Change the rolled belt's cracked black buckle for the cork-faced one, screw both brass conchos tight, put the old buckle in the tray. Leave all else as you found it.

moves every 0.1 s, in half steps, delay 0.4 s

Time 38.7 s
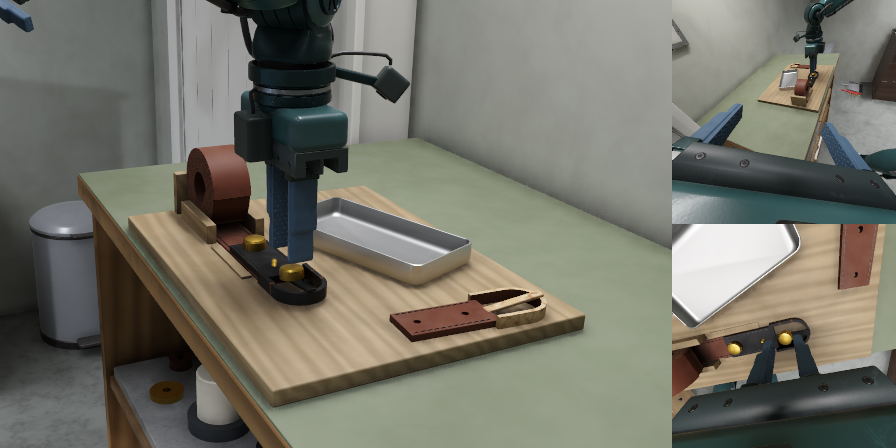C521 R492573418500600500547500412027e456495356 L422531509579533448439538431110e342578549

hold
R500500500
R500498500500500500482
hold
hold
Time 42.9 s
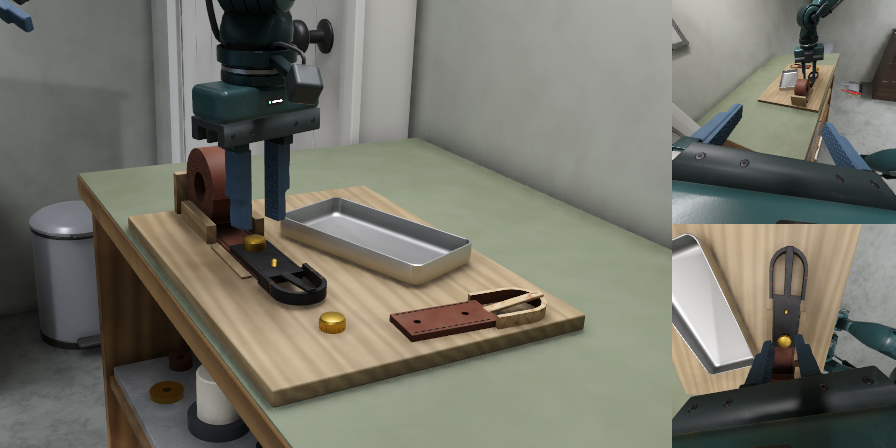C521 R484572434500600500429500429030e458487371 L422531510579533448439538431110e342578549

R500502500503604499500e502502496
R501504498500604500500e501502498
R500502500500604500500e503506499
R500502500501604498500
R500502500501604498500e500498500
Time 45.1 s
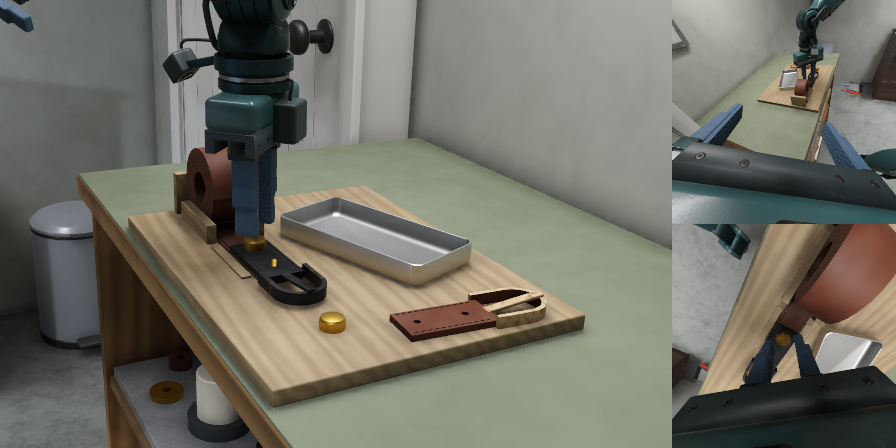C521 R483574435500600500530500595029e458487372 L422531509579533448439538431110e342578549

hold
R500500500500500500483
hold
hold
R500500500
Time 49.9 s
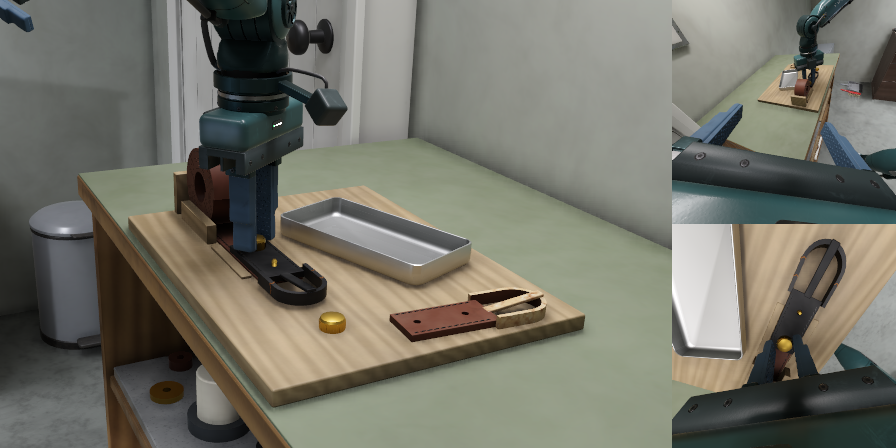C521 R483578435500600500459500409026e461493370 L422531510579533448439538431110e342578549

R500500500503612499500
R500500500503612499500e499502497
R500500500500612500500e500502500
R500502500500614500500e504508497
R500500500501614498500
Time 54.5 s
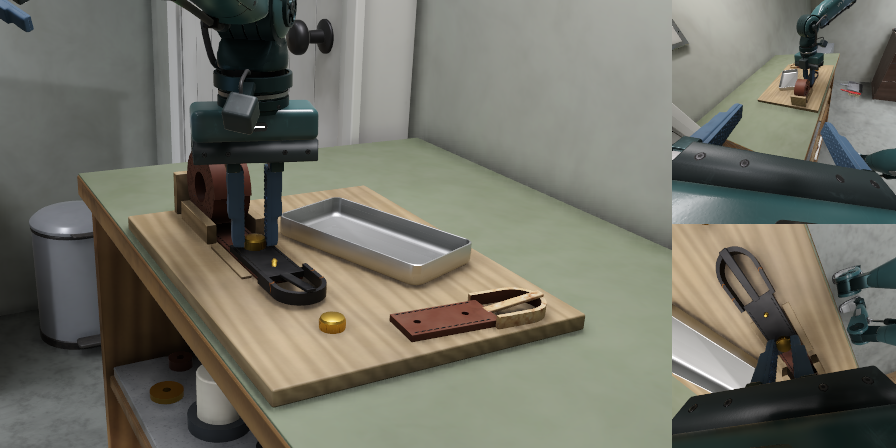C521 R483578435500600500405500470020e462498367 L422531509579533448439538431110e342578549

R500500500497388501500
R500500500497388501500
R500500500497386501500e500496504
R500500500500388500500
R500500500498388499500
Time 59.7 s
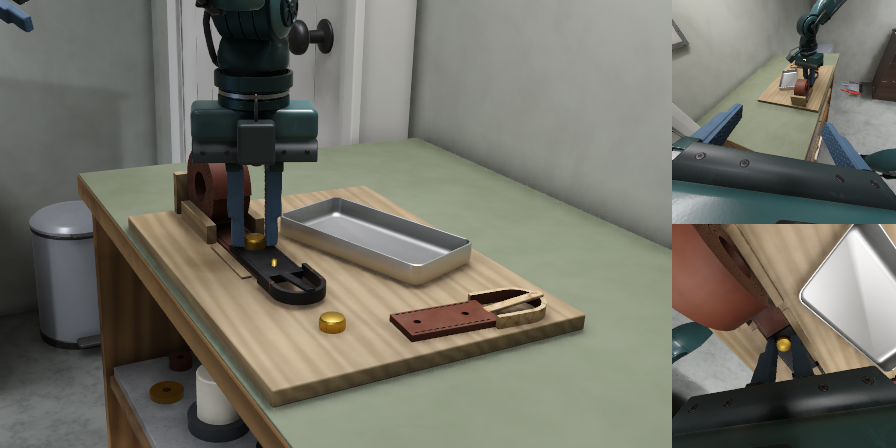C521 R483578435500600500597500525020e458486374 L422531509579533448439538431110e342578549

R500500500497386501500
R500500500498386499500e506520489
R499500502500386500500
R498502499499386502500
R500502500497388501500e506516494
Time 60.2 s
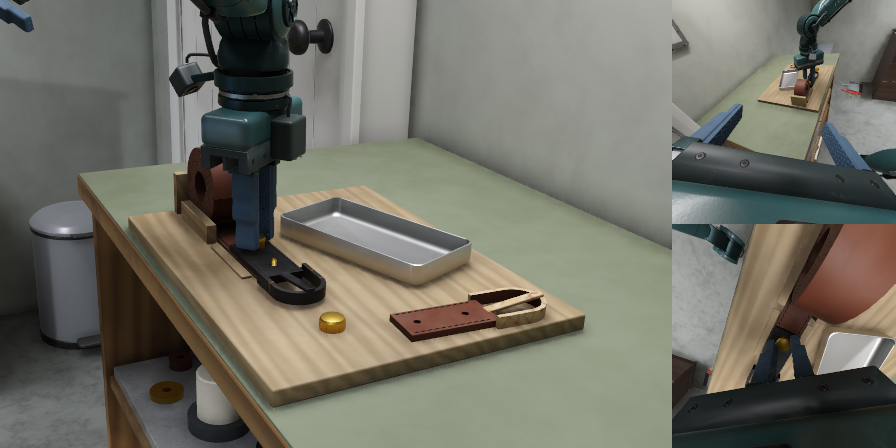C521 R483578435500600500529500596020e460492370 L422531509579533448439538431110e342578549

R500500500497388501500
R500500500498388499500e499498502
R500500500498386499500
R500500500498386499500
R501500498499386502500
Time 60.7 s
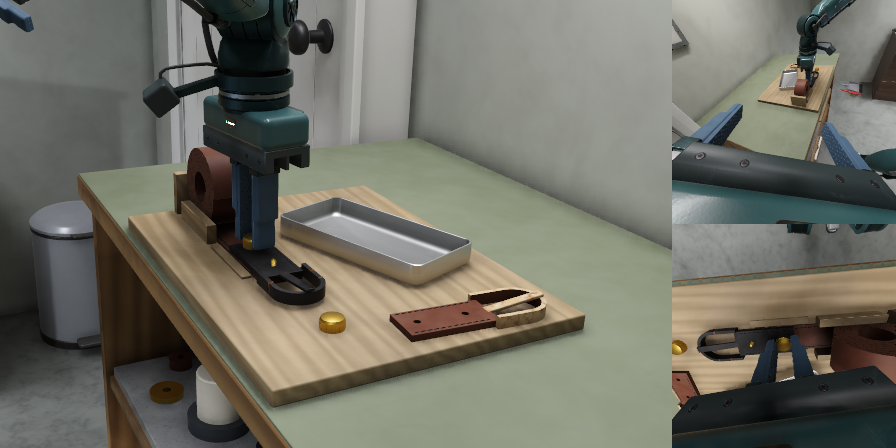C521 R483578435500600500433500574020e462497368 L422531510579533448439538431110e342578549

R501500498499386502500e499496502
R500500500498388499500
R502500501498386499500
R502500501499386502500e500500500
R502500501499386502500
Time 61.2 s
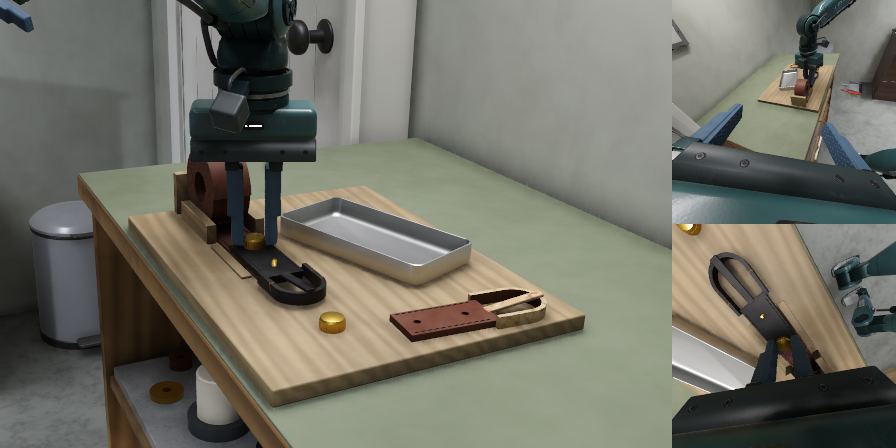C521 R483578435500600500400500491020e462498367 L422531509579533448439538431110e342578549

R502500501500386500500
R502500501500386500500
R502500501500386500500e498492504
R502500501500386500500
R501500503498386499500
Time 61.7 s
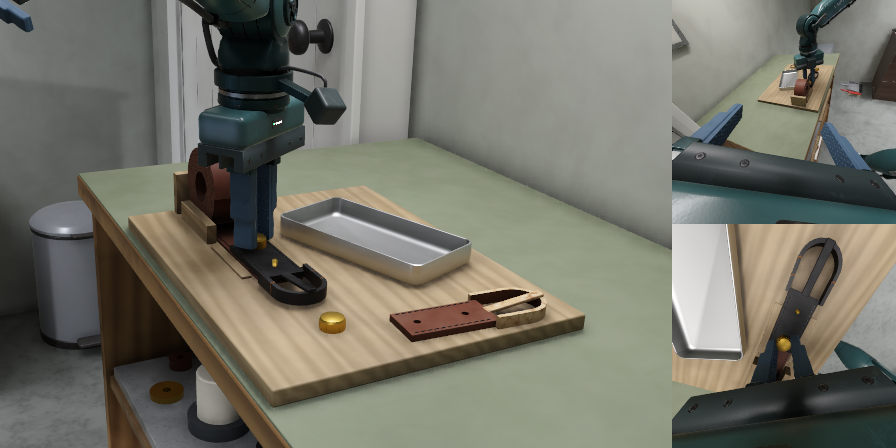C521 R483577435500600500456500410020e462497368 L421531509579533448439538431110e342578549

R501502503498396499510
R501502503498432499506
R502500501
R500498500500496500500
R500500500500508500500
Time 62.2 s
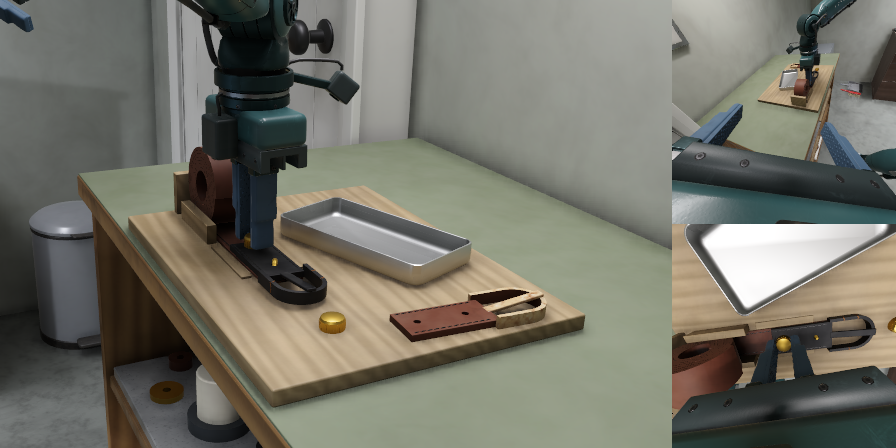C521 R483577435500600500563500422020e462498367 L422531509579533448439538431110e342578549

R500500500500546500500e501502498
R500500500501588498500
R500500500503610499500
R500500500503614499500
R500500500500614500500e496486507
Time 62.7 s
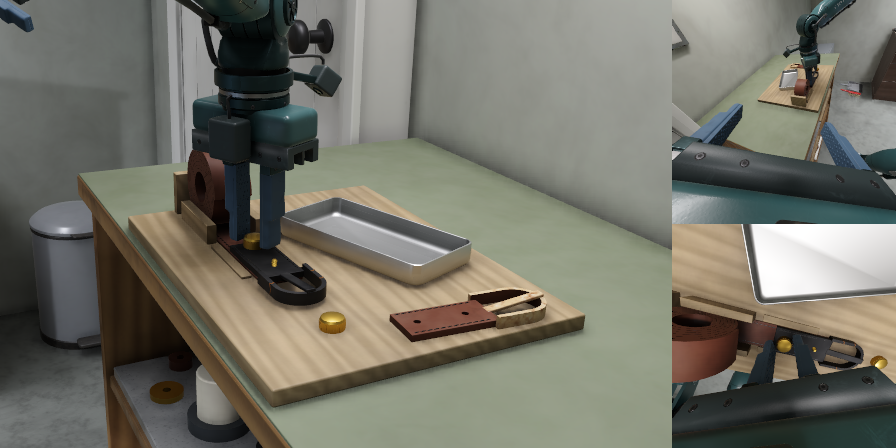C521 R483577435500600500583500445026e462498368 L422531509579533448439538431110e342578549

R500500500500614500500
R500500500501612498500
R500500500503614499500
R500500500503614499500e494484506
R500500500500612500500
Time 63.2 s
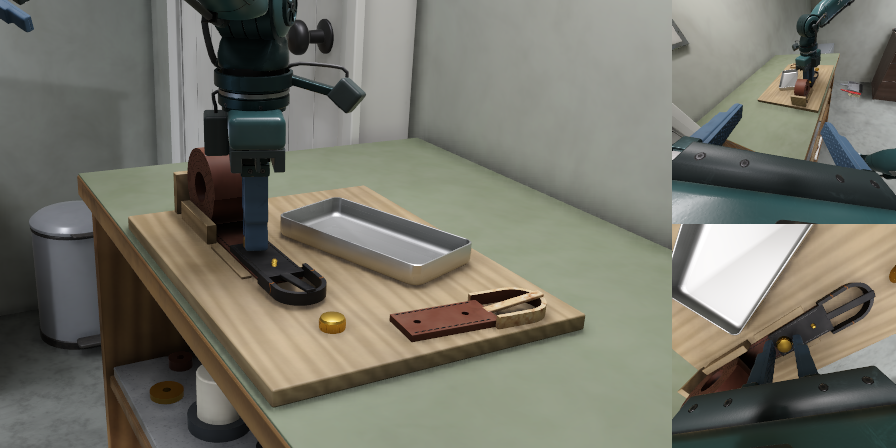C521 R483578435500600500505500400026e461495369 L422531509579532448439538431110e342578549

R500500500500614500500
R500500500501614498500e494484511
R500500500501612498500e499500497
R498500499503612499500e499502497
R500500500503614499500e500504496
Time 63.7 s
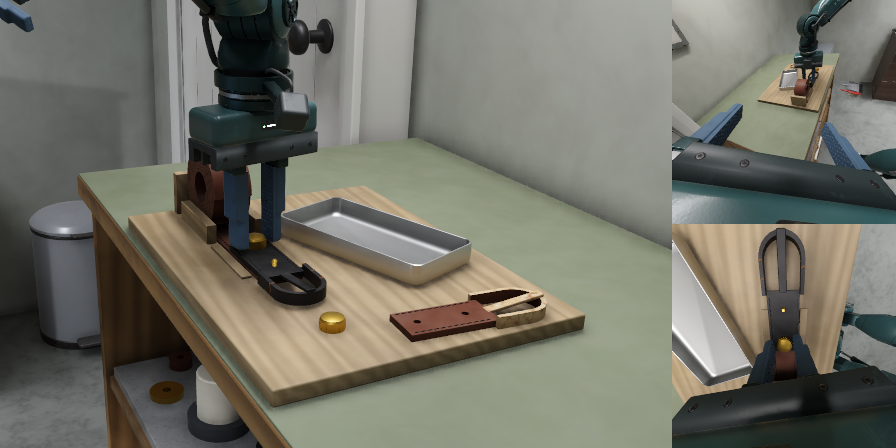C521 R483578435500600500417500444026e460490371 L422531509579533448439538431110e342578549

R500500500500612500500
R500500500500614500500e503504499
R500500500501614498500
R500500500501612498500e501502498
R500498500501612498500e501502498
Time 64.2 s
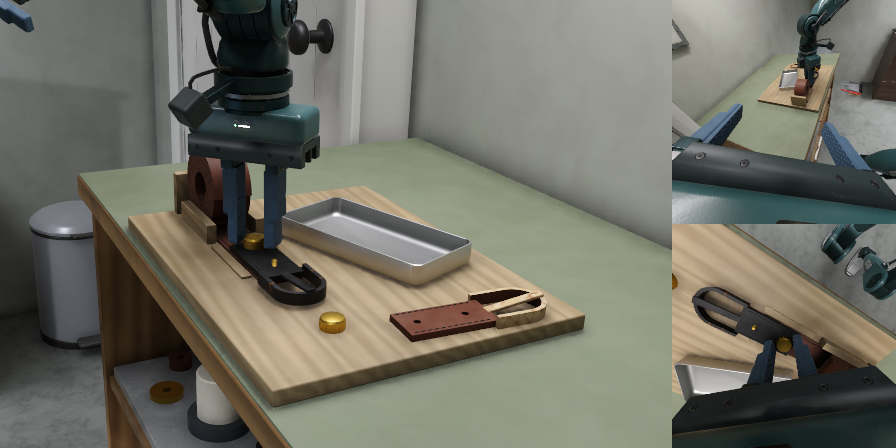C521 R483577435500600500409500542026e459489372 L422531509579533448439538431110e342578549

R500500500502614501500e500500500
R501502498502614501500e501502498
R500500500501614498500
R500500500501612498500e501502498
R499498502500612500500e501502498
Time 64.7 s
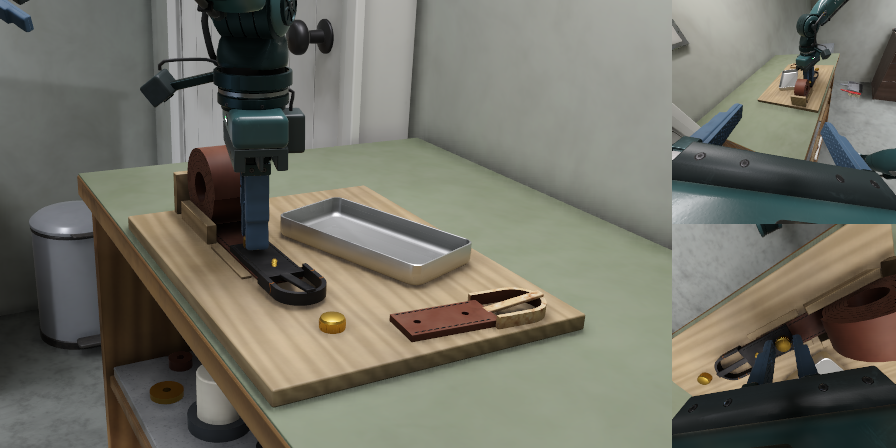C521 R483577435500600500489500599026e459489372 L422531509579533448439538431110e342578549

R501502498502612501500
R500500500501614498500
R499500502500606500500e491478516
R500498500500568500500
R501500498500526500500
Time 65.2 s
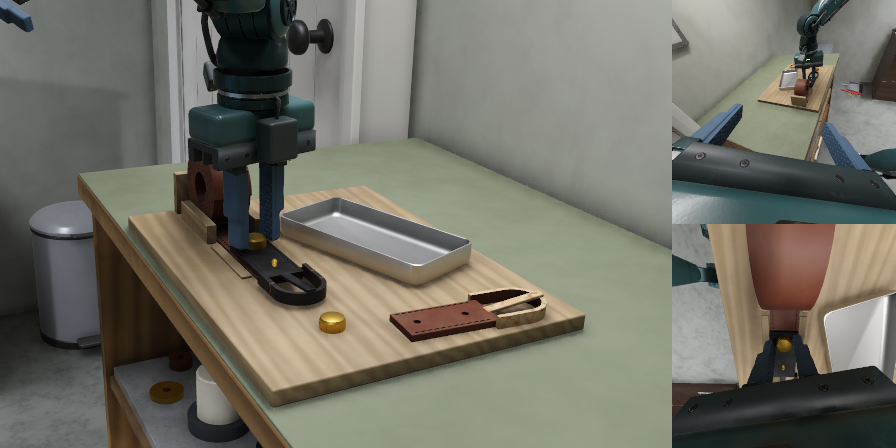C521 R483577435500600500580500560026e459489372 L421531509579533448439538431110e342578549

hold
R500500500500500500484
hold
hold
hold
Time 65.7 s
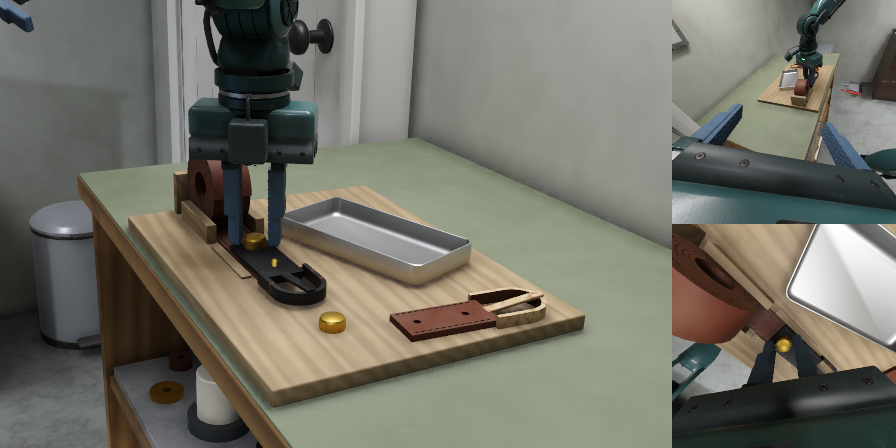C521 R483577435500600500600500493026e457484375 L422531509579533448439538431110e342578549

hold
hold
R500500500500454500500
R500500500500408500500
R500500500499390502500e511526481
R500500500499388502500
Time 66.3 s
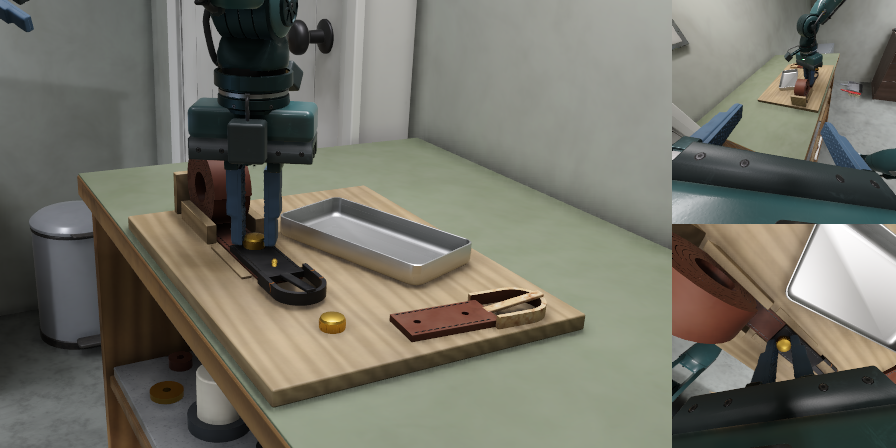C521 R483577435500600500600500493019e457484375 L422531509579533448439538431110e342578549

R502500501500386500500
R499500502500386500500e507522488
R499500502498386499500
R500500500497388501500e507522488
R500500500499386502500
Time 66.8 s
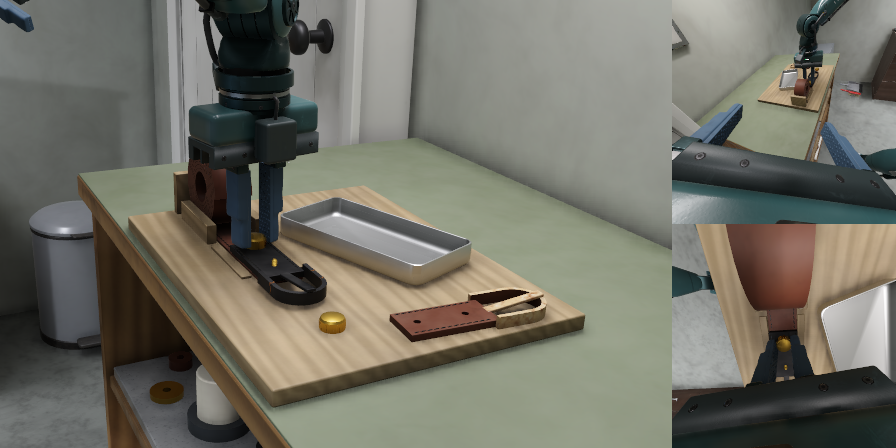C521 R483577435500600500573500569019e459489372 L422531509579533448439538431110e342578549

R500502500499388502500
R500500500498386499500e504516493
R500500500498388499500
R500500500499386502500
R500500500499386502500e502502501
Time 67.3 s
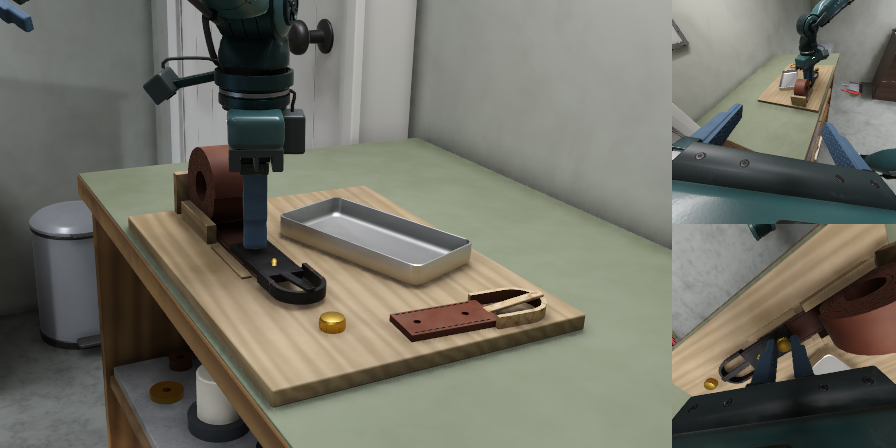C521 R483577435500600500478500597019e461494369 L422531509579533448439538431110e342578549

R500500500498386499500
R500500500498388499500
R500500500499386502500
R502500501499388502500e498494504
R502500501500386500500
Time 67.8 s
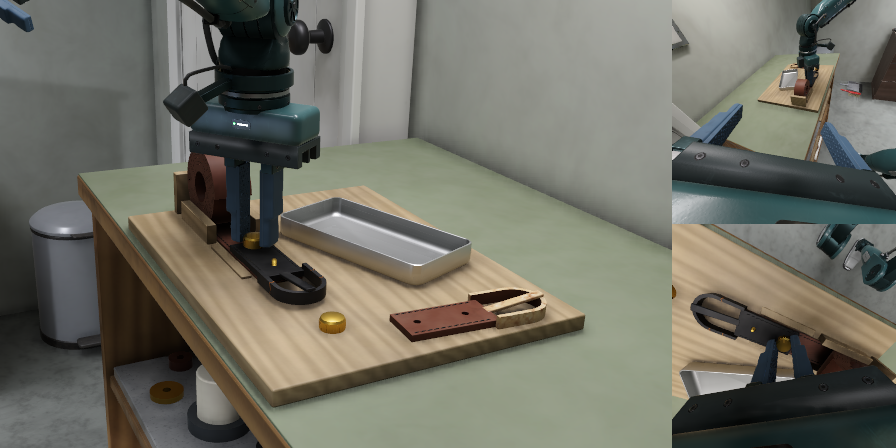C521 R483577435500600500405500532019e462497368 L422531509579533448439538431110e342578549

R500500500498388499500
R500500500498386499500e500498500
R500500500500384500500
R502500501499386502500
R502500501497386501500
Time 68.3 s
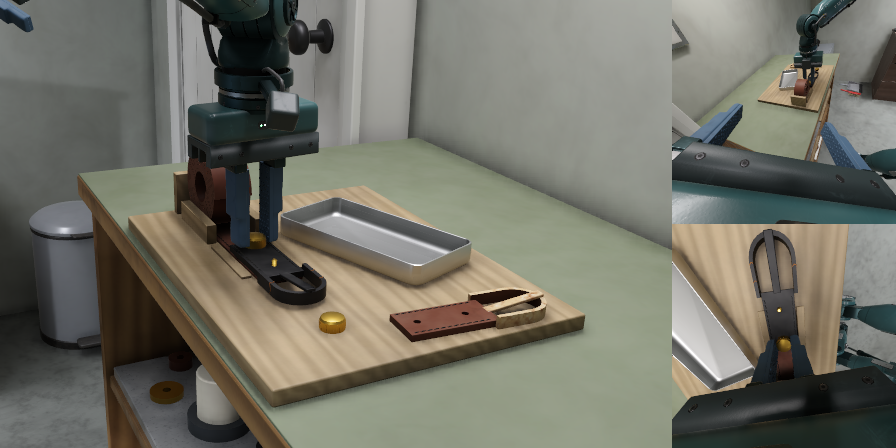C521 R483577435500600500417500444019e462497368 L421531509579532448439538431110e342578549

R502500501497386501500e500494504
R500500500500388500500
R500500500498388499500
R500500500498394499510
R502500501498430499506
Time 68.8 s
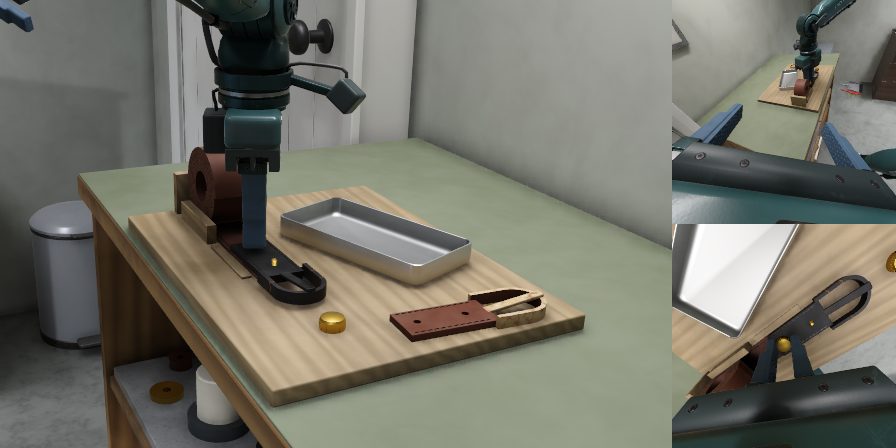C521 R483577435500600500517500401019e462498367 L422531509579533448439538431110e342578549

hold
R500502500500496500500
R498502499500508500500
R498500499500546500500
R500498500500588500500e498492504
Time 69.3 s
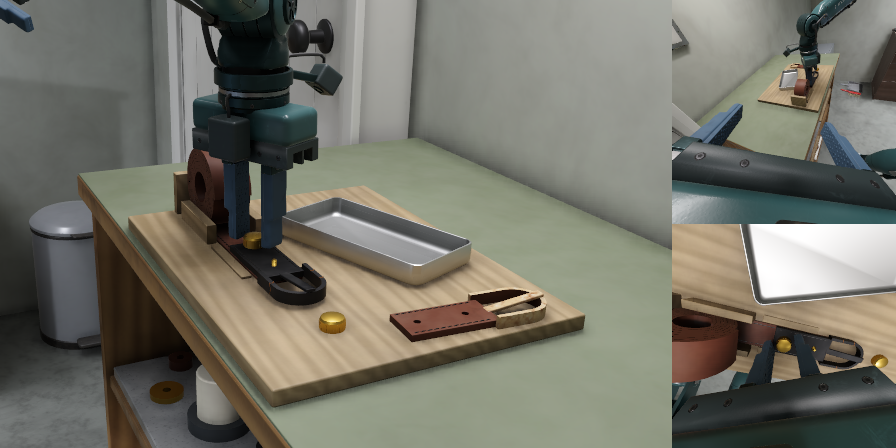C521 R483577435500600500583500444025e462498367 L422531509579533448439538431110e342578549

R502498501500610500500
R500500500502614501500
R500500500503612499500
R500500500501612498500e496486507
R500500500500612500500
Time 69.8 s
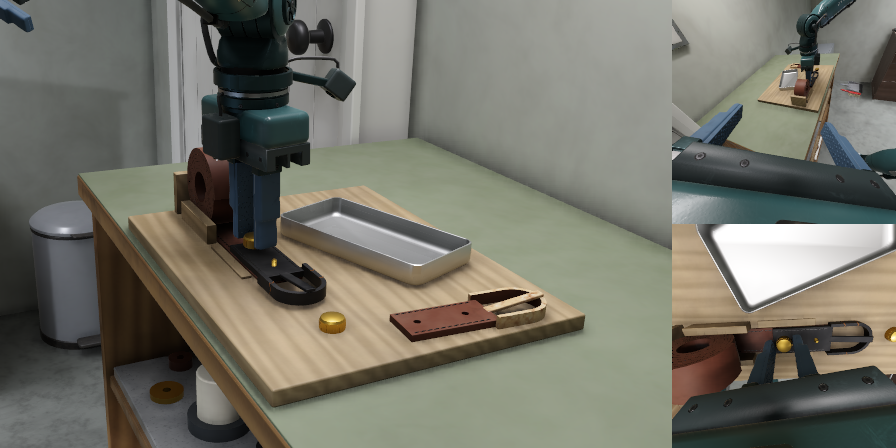C521 R483577435500600500553500415025e462497367 L422531509579533448439538431110e342578549

R500500500502614501500
R500500500501614498500
R498500499501614498500e494482511
R500500500501612498500
R500500500502614501500e495486509
